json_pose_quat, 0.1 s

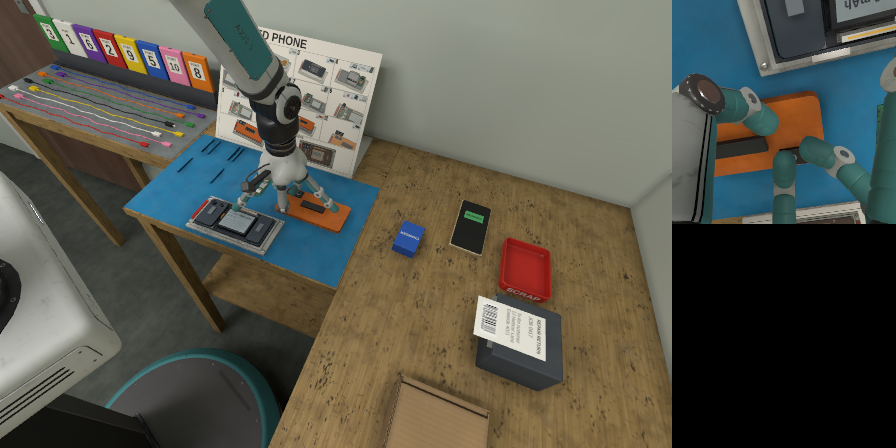R 541 62 43, 0 0 -100, 71 71 0, 24, tips 0 -20 133, 107 -35 134, 12 16 132, -12 16 133, -110 -35 132. Base. Camera 235 -355 604, 47 40 -79, 69 -72 4
{"arm": {"position": [0.541, 0.062, 0.043], "rotation": [0.001, -0.384, -0.923, 0.000], "gripper": 0.024, "thumb": [0.000, -0.020, 0.133], "index": [0.107, -0.035, 0.134], "middle": [0.012, 0.016, 0.132], "ring": [-0.012, 0.016, 0.133], "little": [-0.110, -0.035, 0.132]}, "base": [0.000, 0.000, 0.000]}

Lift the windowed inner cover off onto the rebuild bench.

{"arm": {"position": [0.507, 0.088, 0.043], "rotation": [0.001, -0.248, -0.969, 0.001], "thumb": [0.000, -0.021, 0.133], "index": [0.113, -0.037, 0.129], "middle": [0.011, 0.016, 0.132], "ring": [-0.012, 0.017, 0.133], "little": [-0.114, -0.036, 0.128]}}
